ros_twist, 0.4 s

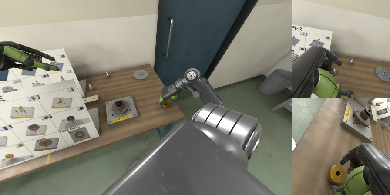R 279 -367 925, 0 1 -100, 50 87 0, 34, tips 15 13 124, 15 81 125, 6 44 74, -10 40 66, -21 39 60. L 523 14 1236, 0 -73 -69, -100 -1 0, 40, tips 15 -9 124, 15 -85 125, 6 -43 74, -10 -40 66, -22 -39 59. Base. Head -39 51. Camera 81 -49 1421, 49 -39 -78, -63 -78 0

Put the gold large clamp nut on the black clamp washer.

right_twist: {linear: {x: 0.001, y: -0.001, z: -0.010}, angular: {x: 0.00, y: 0.00, z: 0.00}}
right_gripper: {position: 0.033}
right_thumb: {thumb_x: 0.000, thumb_y: 0.006, thumb_z: 0.000}
right_index: {index_x: 0.000, index_y: -0.008, index_z: 0.000}
right_middle: {middle_x: 0.000, middle_y: 0.000, middle_z: 0.000}
right_ring: {ring_x: 0.000, ring_y: 0.000, ring_z: 0.000}
right_little: {little_x: 0.000, little_y: 0.000, little_z: 0.000}
left_twist: {linear: {x: 0.000, y: 0.000, z: 0.000}, angular: {x: 0.00, y: 0.00, z: 0.00}}
left_gripper: {position: 0.040}
left_thumb: {thumb_x: 0.000, thumb_y: 0.000, thumb_z: 0.000}
left_index: {index_x: 0.000, index_y: 0.000, index_z: 0.000}
left_middle: {middle_x: 0.000, middle_y: 0.000, middle_z: 0.000}
left_ring: {ring_x: 0.000, ring_y: 0.000, ring_z: 0.000}
left_little: {little_x: 0.000, little_y: 0.000, little_z: 0.000}
cmd_vel: {linear: {x: 0.000, y: 0.000}, angular: {z: 0.000}}
head: {pan: 0.00, tilt: 0.00}
